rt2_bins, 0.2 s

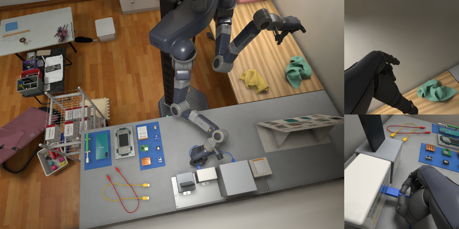R 414 -539 44, 29 -34 -89, -76 -65 0, 0, tips 16 38 105, 19 54 108, 7 45 63, -10 42 56, -22 42 51. L 471 198 427, 36 35 -87, -61 -61 -50, 72, tips 15 12 123, 15 -105 124, 6 -44 76, -10 -40 68, -22 -38 63. Base. Camera 412 -768 1157, -24 33 -91, 82 57 -1

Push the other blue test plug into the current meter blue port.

0 128 129 128 128 128 128 255 128 128 128 128 128 128 128 128 128 128 128 128 128 128 128 128 128 128 127 128 127 69 128 125 128 128 133 128 128 128 128 128 127 127 128 128 127 128 128 128
